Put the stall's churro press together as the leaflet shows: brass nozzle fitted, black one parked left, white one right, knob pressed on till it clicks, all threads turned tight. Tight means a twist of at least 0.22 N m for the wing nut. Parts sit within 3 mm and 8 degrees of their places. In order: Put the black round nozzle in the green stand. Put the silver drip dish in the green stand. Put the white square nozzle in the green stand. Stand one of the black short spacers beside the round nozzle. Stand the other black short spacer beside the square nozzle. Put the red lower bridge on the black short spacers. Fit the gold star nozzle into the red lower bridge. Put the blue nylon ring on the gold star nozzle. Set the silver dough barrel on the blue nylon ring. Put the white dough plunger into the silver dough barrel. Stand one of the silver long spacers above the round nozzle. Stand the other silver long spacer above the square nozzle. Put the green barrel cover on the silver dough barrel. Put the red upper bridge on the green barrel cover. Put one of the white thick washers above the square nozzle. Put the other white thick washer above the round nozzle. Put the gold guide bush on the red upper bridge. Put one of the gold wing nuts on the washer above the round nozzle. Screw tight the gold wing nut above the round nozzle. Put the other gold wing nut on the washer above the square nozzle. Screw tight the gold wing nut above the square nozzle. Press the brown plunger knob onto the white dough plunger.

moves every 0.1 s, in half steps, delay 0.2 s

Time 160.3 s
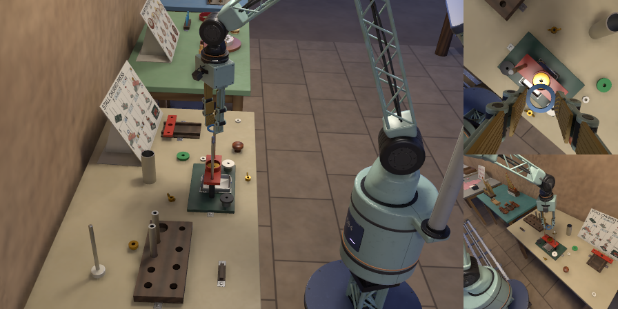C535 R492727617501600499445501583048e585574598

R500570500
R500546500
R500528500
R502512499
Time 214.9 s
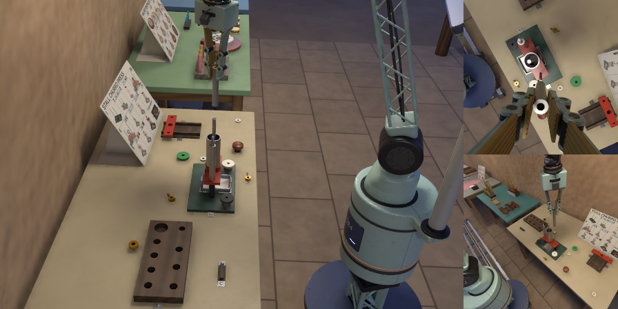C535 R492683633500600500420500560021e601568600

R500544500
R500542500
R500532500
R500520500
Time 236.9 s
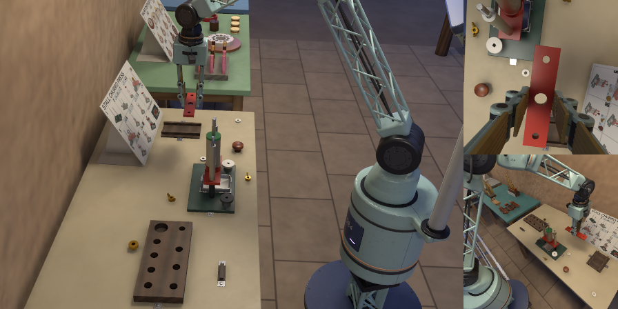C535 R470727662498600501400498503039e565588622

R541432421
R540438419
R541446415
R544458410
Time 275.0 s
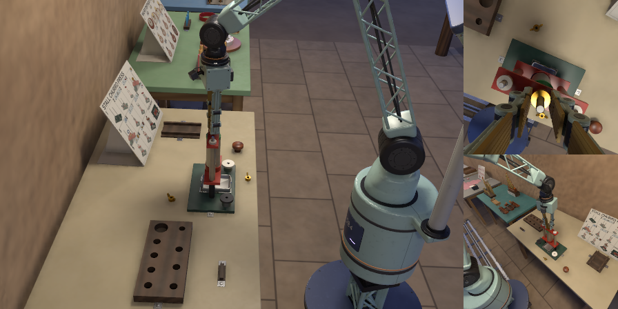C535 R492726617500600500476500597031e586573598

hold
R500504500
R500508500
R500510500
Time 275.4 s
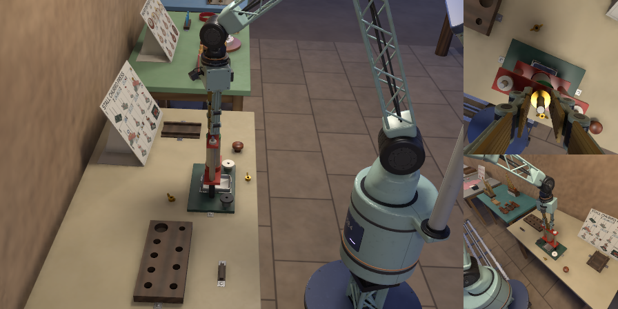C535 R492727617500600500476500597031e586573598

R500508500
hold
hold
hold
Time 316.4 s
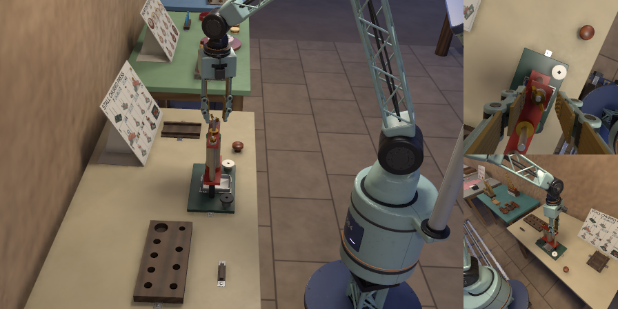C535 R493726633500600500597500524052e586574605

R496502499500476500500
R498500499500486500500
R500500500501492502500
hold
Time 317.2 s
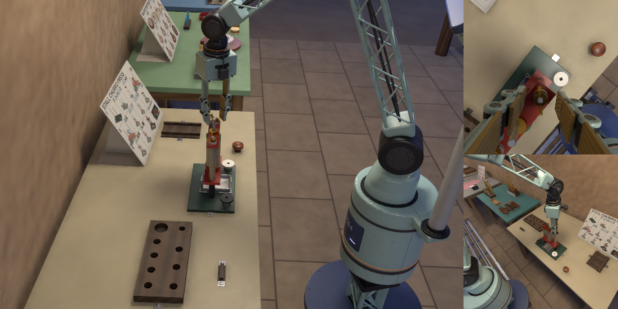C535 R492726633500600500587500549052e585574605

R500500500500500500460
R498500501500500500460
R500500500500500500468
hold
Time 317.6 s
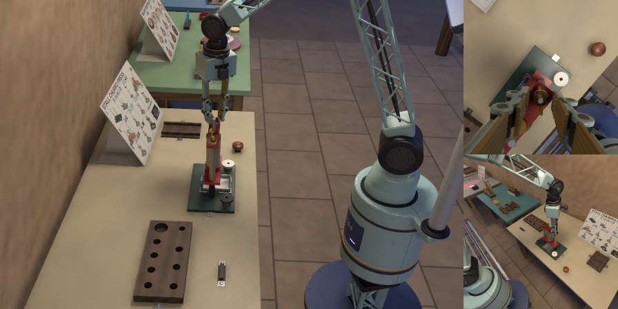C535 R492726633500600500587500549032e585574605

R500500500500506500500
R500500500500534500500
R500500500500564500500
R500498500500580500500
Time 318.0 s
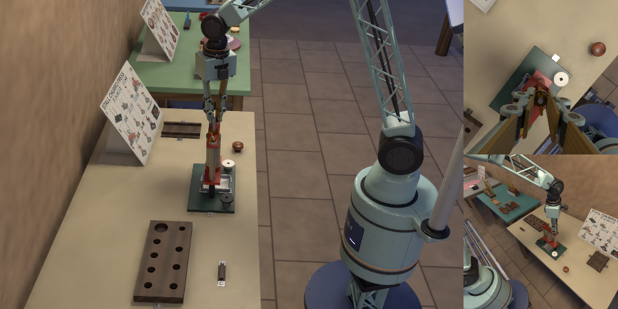C535 R492726633500600500588500547020e585574605

R500498500500584500500
R500498500500580500500
R500498500500552500500
hold
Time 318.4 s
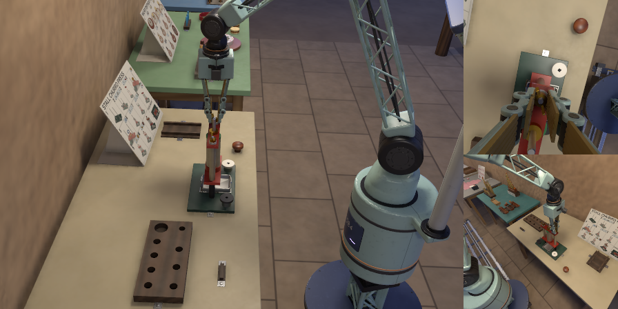C535 R492726633500600500600500497019e585574605

hold
hold
hold
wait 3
R500498500500502500516
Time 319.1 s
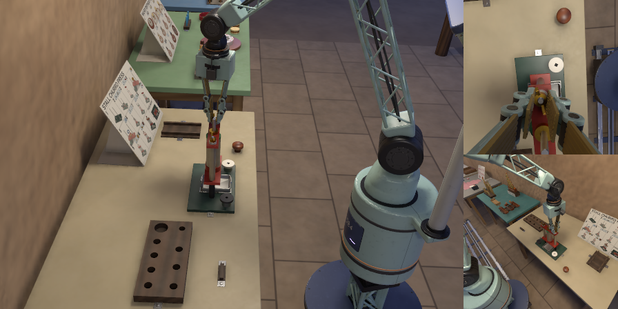C535 R492726633500600500597500475019e585574605

hold
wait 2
R500500500
hold
R500492500
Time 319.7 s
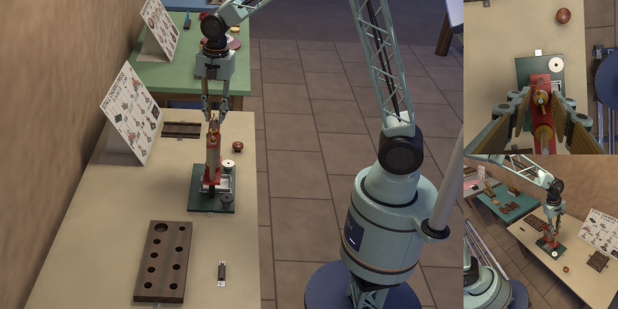C535 R492726633500600500597500475036e585574605

R500482500
R501462502
R502442506
R510438520500502500534
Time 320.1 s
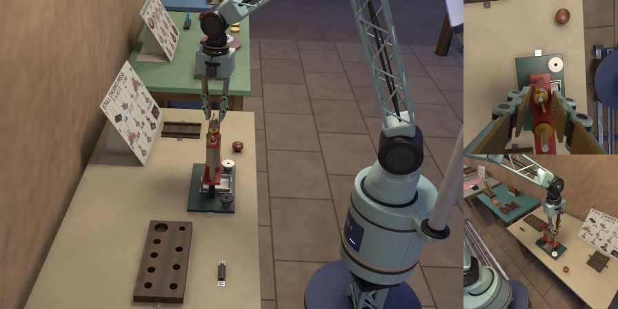C535 R492723633500600500597500475036e586574604

R520454538
R527488556
R533524569
R536556571
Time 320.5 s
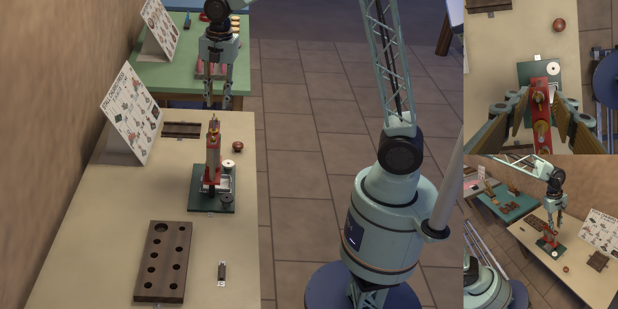C535 R495713639500600500597501474049e593571604

R535578567500502500500
R531588562
R530590560
R530592558
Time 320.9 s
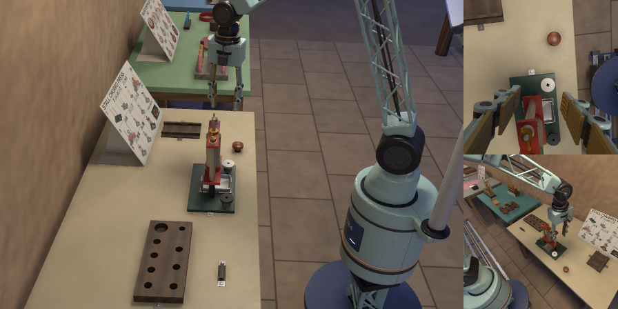C535 R502725653500600498596500473070e591573611

R528592558
R527594556504502499500
R529592556
R529592554
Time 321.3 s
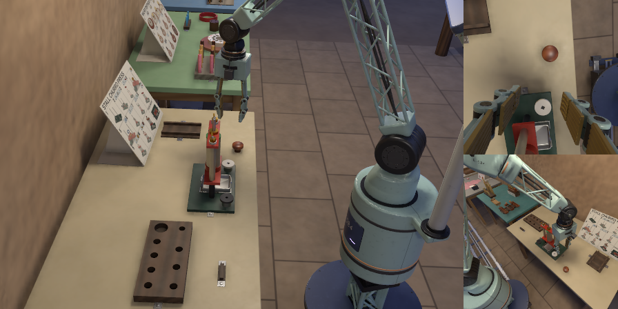C535 R508744665500600498596500473070e584578622

R526586553
R524576545
R520560538
R514542527
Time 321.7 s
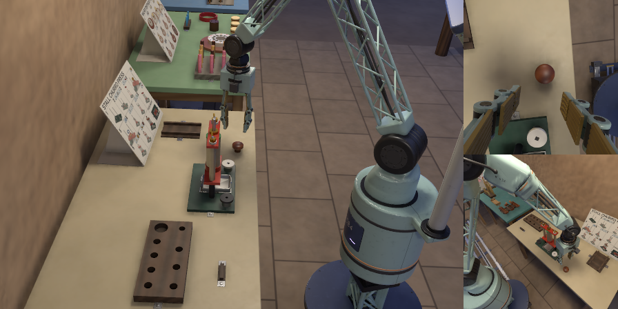C535 R514763676500600498596499472070e576585634

R508528519504502501500
R505516509
hold
hold
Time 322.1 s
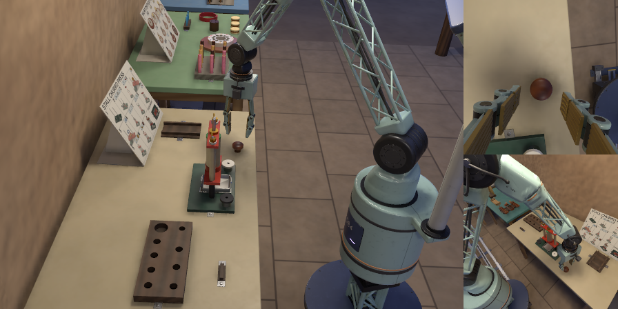C535 R516771681500600499596500471070e572590641

hold
hold
R500502500
hold
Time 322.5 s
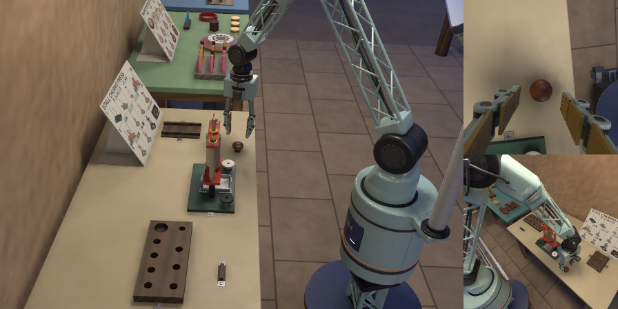C535 R517771681500600500596500471070e572590641

R500502500
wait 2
R500512500
R499526498
R499546498
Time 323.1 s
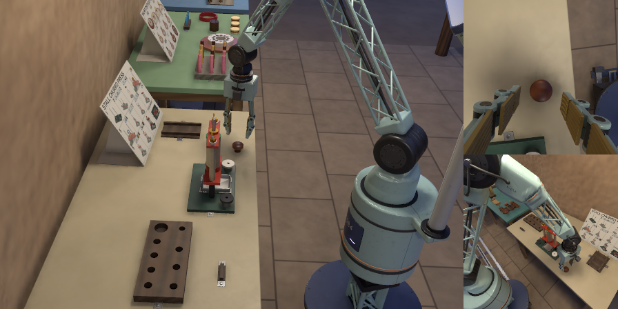C535 R517771681500600500596500471070e572590641

R501556498
R500554500
R500544500
R500530500
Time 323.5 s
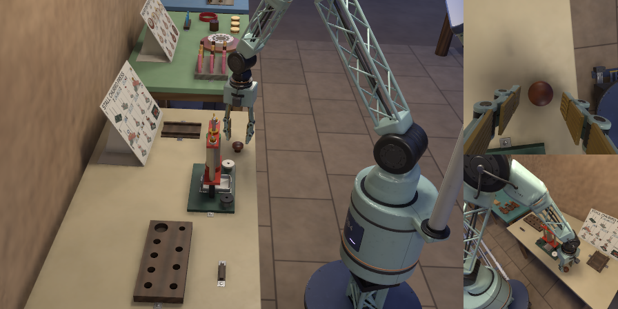C535 R517780681500600500596500471070e567595644

R500522500
R500510500
hold
hold
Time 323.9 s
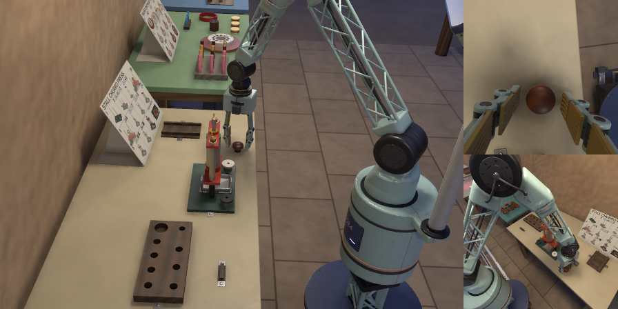C535 R517787681500600500596500471070e562599648

hold
R500500500500500500460
R500500500500500500460
R500500500500500500460
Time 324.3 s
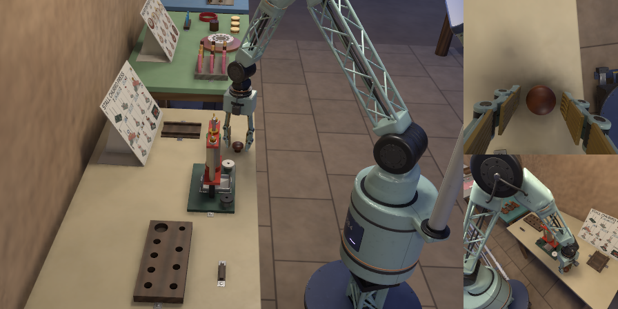C535 R517788681500600500596500471070e562599648

R500500500500500500460
R500500500500500500460
R500500500500500500490
R500498500500500500490
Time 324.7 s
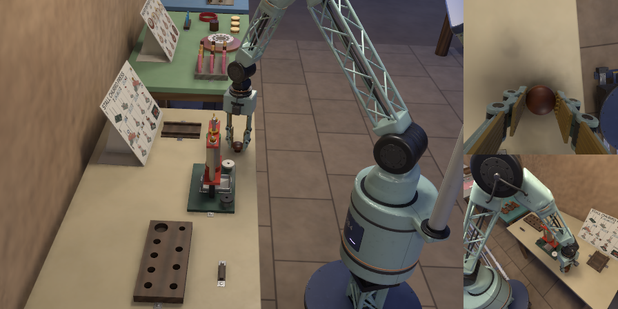C535 R517788681500600500596500471046e562599648

R500488500500500500490
R499472498
R497448490
R493428483
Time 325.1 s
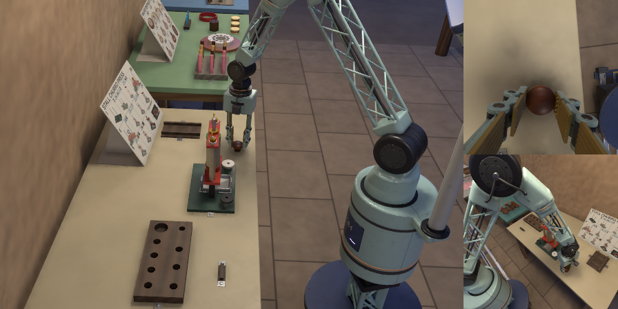C535 R517786681500600500596500471045e563599647

R489410470
R484406461
R481404451
R479406450
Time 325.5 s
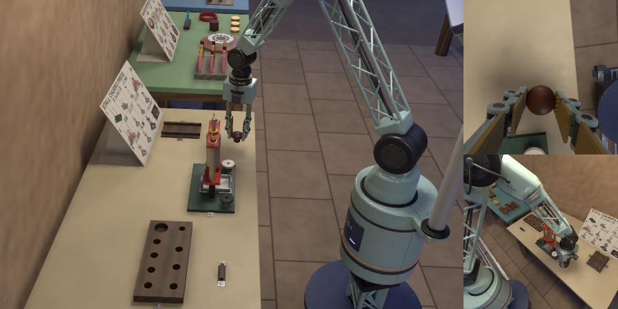C535 R515770677499600501596501471045e570590639

R478406448
R480408448
R480408448
R478408448
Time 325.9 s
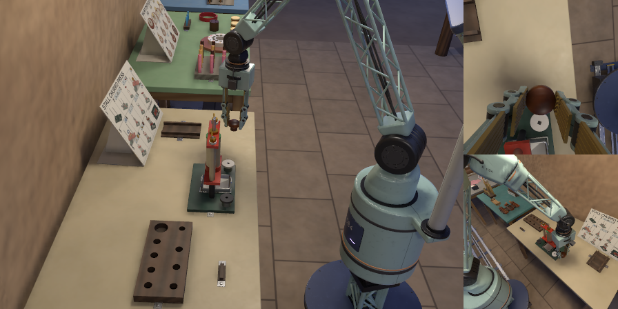C535 R511750666500600502596501471045e580581625

R478408446
R478408446
R478410448
R478414448
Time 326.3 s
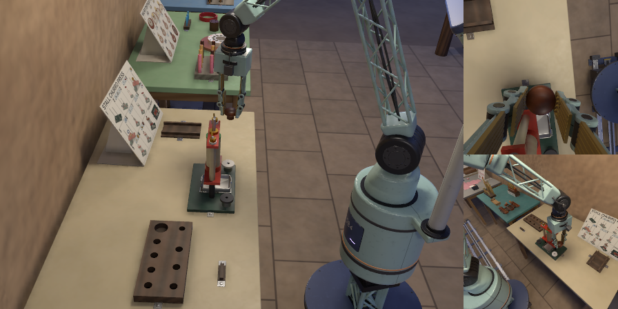C535 R507730655500600502596501471045e590574614

R479426452
R480436454
R478450448
R476458440
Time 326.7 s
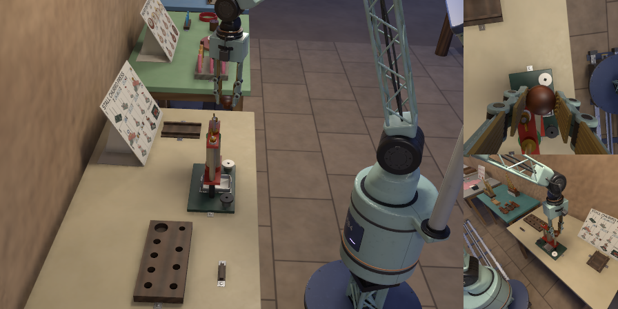C535 R502713644500600501596501471045e597570606

R471460431
R470458428
R474464435
R480472448
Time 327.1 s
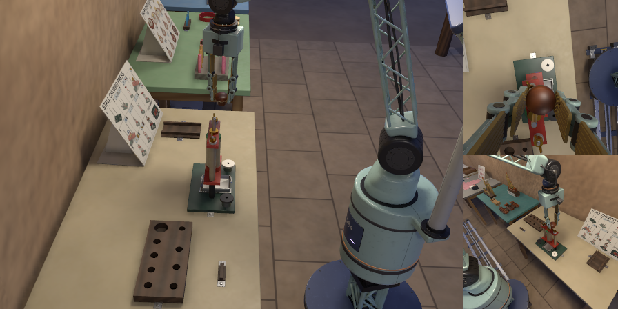C535 R497704632500600502596500471045e600569601

R485484465
R490490480
R495496491
R499500498
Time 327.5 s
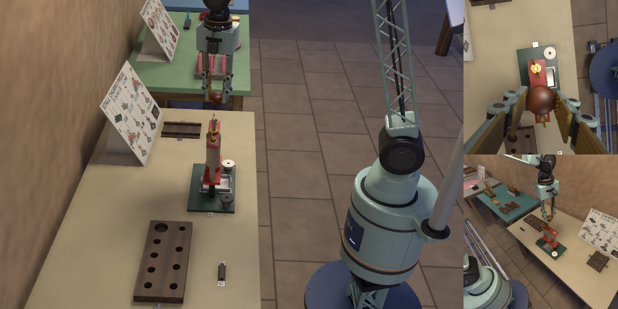C535 R494698622500600501596500471045e600568597

hold
hold
hold
R498508494
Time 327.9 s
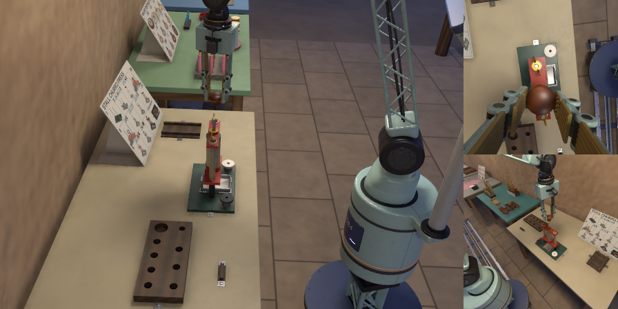C535 R493698621500600500596500471045e600568597

R497518489
R494534481
R494542479
R495542485
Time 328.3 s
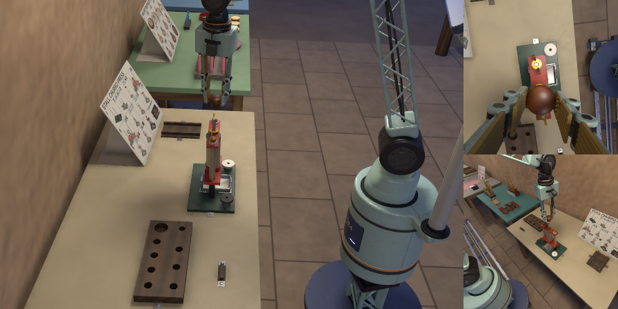C535 R493702619500600500596500471045e598569596

R498534494
R500524500
R500516500
R502512499
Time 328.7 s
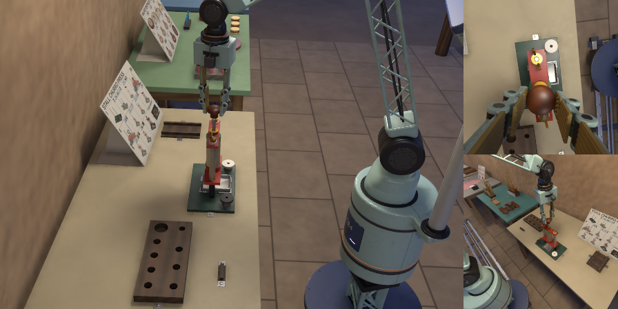C535 R492709617500600500596500471045e595570596

R500510500
R500506500
hold
hold
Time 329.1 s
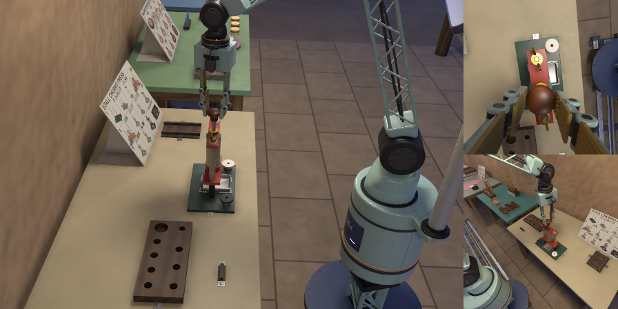C535 R492711617500600500596500471045e594570597

hold
R500506500
R500512500
R500516500
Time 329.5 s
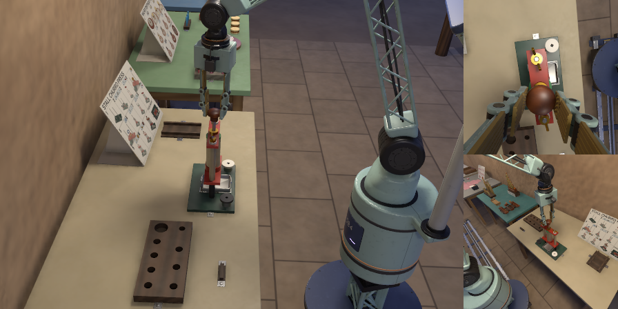C535 R492712617500600500596500471045e594570597

R500512500
hold
hold
hold
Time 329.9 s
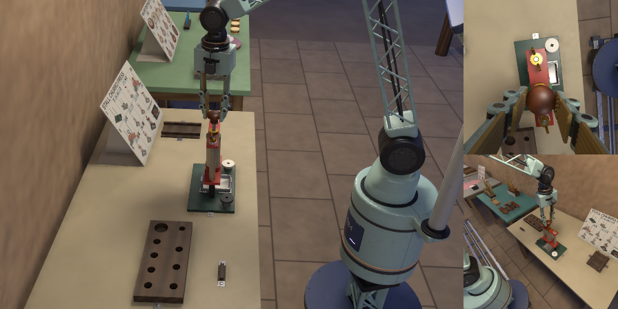C535 R492714617500600500596500471045e593571597

R500510500
R500514500
R500516500
R500520500
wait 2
R500510500
R500504500
R500496500
R500492500
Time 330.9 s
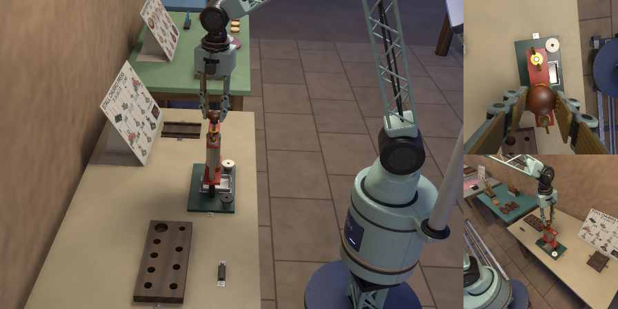C535 R492714617500600500596500471045e593571597

R500490500
hold
R500502500
R500508500
